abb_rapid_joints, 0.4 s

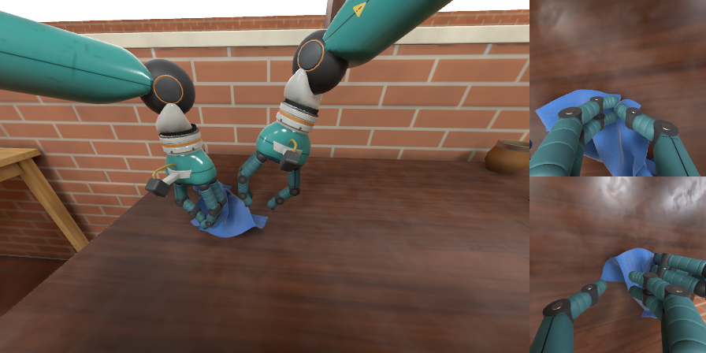R joints 109 34 -117 87 -54 35 140, 478 6 59, 0 34 -94, -3 94 34, 30, tips 0 -24 146, 12 23 147, -12 23 147. L joints 79 46 -80 91 82 -73 -46, 472 123 15, -1 -6 -100, 30 95 -6, 0, tips 0 6 142, 12 -8 145, -12 -6 144. Torso joints 479. Base. Head 0 29. Camera 199 0 261, 88 0 -48, 0 -100 0
T_ROB_R: MoveAbsJ [109.1,34.5,-117.0,87.2,-54.0,34.7,140.1], vmax, fine, tool0;
T_ROB_R: g_MoveTo 30.1;
T_ROB_R: Set_thumb [0.0,-24.0,145.7];
T_ROB_R: Set_index [11.5,23.2,146.6];
T_ROB_R: Set_middle [-11.5,23.2,146.7];
T_ROB_L: MoveAbsJ [78.6,45.8,-79.9,91.1,82.5,-72.9,-45.5], vmax, fine, tool0;
T_ROB_L: g_MoveTo 0.0;
T_ROB_L: Set_thumb [0.0,5.5,142.1];
T_ROB_L: Set_index [11.5,-7.6,144.5];
T_ROB_L: Set_middle [-11.5,-6.1,144.4];
Set_torso [479.4];
Set_base [0.0,0.0,0.0];
Set_head [0.0,28.7];

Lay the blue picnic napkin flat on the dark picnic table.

T_ROB_R: MoveAbsJ [107.1,30.4,-117.2,83.6,-54.2,33.6,140.7], vmax, fine, tool0;
T_ROB_R: Set_thumb [0.0,-23.9,145.8];
T_ROB_R: Set_index [11.5,23.0,146.6];
T_ROB_R: Set_middle [-11.5,23.1,146.7];
T_ROB_L: MoveAbsJ [76.2,49.0,-76.9,91.9,85.6,-70.2,-44.1], vmax, fine, tool0;
T_ROB_L: Set_thumb [0.0,-0.5,140.1];
T_ROB_L: Set_index [11.5,-1.6,142.6];
T_ROB_L: Set_middle [-11.5,-1.3,142.3];
Set_base [0.0,0.2,0.0];
